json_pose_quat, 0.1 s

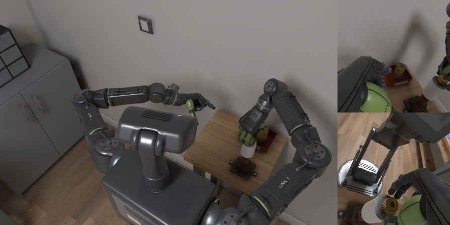R 461 -110 229, 1 1 -100, -96 30 0, 36, tips 15 21 124, 24 72 125, 6 72 125, -10 40 66, -21 39 59. L 453 92 262, -10 -78 -61, -99 13 0, 70, tips 15 12 123, 15 -102 125, 6 -44 74, -10 -40 66, -22 -39 60. Base. Camera -241 -273 1146, 52 42 -74, 57 -82 -7
{"right": {"position": [0.461, -0.110, 0.229], "rotation": [0.006, -0.593, 0.805, 0.004], "gripper": 0.036, "thumb": [0.015, 0.021, 0.124], "index": [0.024, 0.072, 0.125], "middle": [0.006, 0.072, 0.125], "ring": [-0.010, 0.040, 0.066], "little": [-0.021, 0.039, 0.059]}, "left": {"position": [0.453, 0.092, 0.262], "rotation": [0.330, 0.592, -0.675, 0.292], "gripper": 0.070, "thumb": [0.015, 0.012, 0.123], "index": [0.015, -0.102, 0.125], "middle": [0.006, -0.044, 0.074], "ring": [-0.010, -0.040, 0.066], "little": [-0.022, -0.039, 0.060]}, "base": [0.000, 0.000, 0.000]}

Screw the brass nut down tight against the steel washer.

{"right": {"rotation": [0.003, -0.727, 0.687, 0.000], "gripper": 0.025, "thumb": [0.015, 0.030, 0.124], "index": [0.024, 0.064, 0.125], "middle": [0.006, 0.064, 0.125], "ring": [-0.010, 0.041, 0.065]}, "left": {"position": [0.452, 0.092, 0.263], "gripper": 0.071, "thumb": [0.016, 0.012, 0.123], "index": [0.015, -0.105, 0.124]}}
